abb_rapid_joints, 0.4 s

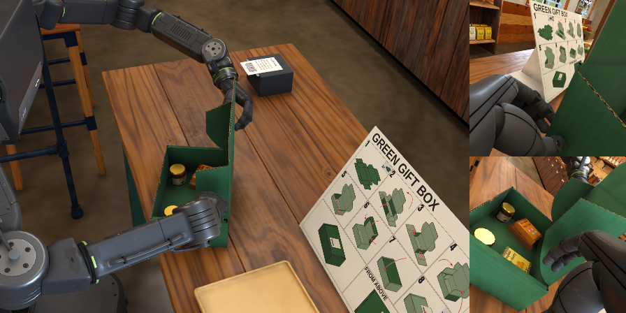R joints 51 61 -61 96 116 -56 -64, 491 -206 911, 4 23 -97, 19 95 24, 62, tips 12 2 104, 20 76 105, 5 77 105, -8 33 55, -18 33 50. L joints 61 47 -76 86 130 -34 2, 557 86 947, -30 -80 -53, -94 35 0, 12, tips 12 -28 104, 18 -53 106, 3 -52 105, -10 -48 102, -24 -49 92. Torso joints 731. Base. Camera 498 -998 1759, 5 76 -64, 100 -4 3
T_ROB_R: MoveAbsJ [50.6,61.0,-61.0,95.7,116.0,-55.6,-64.2], vmax, fine, tool0;
T_ROB_R: g_MoveTo 61.6;
T_ROB_R: Set_thumb [12.4,2.3,104.3];
T_ROB_R: Set_index [19.9,76.1,105.5];
T_ROB_R: Set_middle [5.3,76.8,105.5];
T_ROB_R: Set_ring [-8.5,33.4,55.4];
T_ROB_R: Set_little [-18.1,33.0,49.9];
T_ROB_L: MoveAbsJ [61.0,47.4,-75.9,85.7,129.6,-33.9,1.6], vmax, fine, tool0;
T_ROB_L: g_MoveTo 12.5;
T_ROB_L: Set_thumb [12.2,-27.6,104.3];
T_ROB_L: Set_index [17.9,-53.4,105.7];
T_ROB_L: Set_middle [3.2,-51.9,105.1];
T_ROB_L: Set_ring [-10.2,-47.7,102.4];
T_ROB_L: Set_little [-23.6,-49.4,91.7];
Set_torso [730.9];
Set_base [0.0,0.0,0.0];

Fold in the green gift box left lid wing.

T_ROB_R: MoveAbsJ [36.6,52.0,-53.6,75.9,132.7,-58.7,-94.0], vmax, fine, tool0;
T_ROB_R: g_MoveTo 62.1;
T_ROB_R: Set_index [19.8,76.2,105.4];
T_ROB_R: Set_middle [5.4,77.0,105.5];
T_ROB_R: Set_ring [-8.4,33.6,56.1];
T_ROB_R: Set_little [-17.9,33.1,49.9];
T_ROB_L: MoveAbsJ [60.0,47.9,-74.1,84.1,131.2,-37.3,-1.4], vmax, fine, tool0;
T_ROB_L: g_MoveTo 14.2;
T_ROB_L: Set_thumb [12.4,-26.6,104.2];
T_ROB_L: Set_index [17.8,-54.2,105.6];
T_ROB_L: Set_middle [3.3,-52.9,105.1];
T_ROB_L: Set_ring [-10.2,-48.7,102.4];
T_ROB_L: Set_little [-23.5,-50.0,91.7];
